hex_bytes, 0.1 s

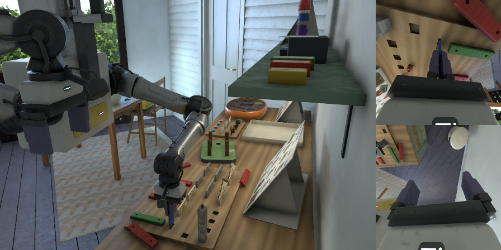R -229 189 488, 0 100 0, -27 0 -96, 94. L -71 607 840, 1 100 0, -94 1 35, 5. Base. Camera 690, -1 34 94, 100 2 0

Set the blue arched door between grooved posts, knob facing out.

8008008008008008000007B27F977D7FF8017A6FF6800800800
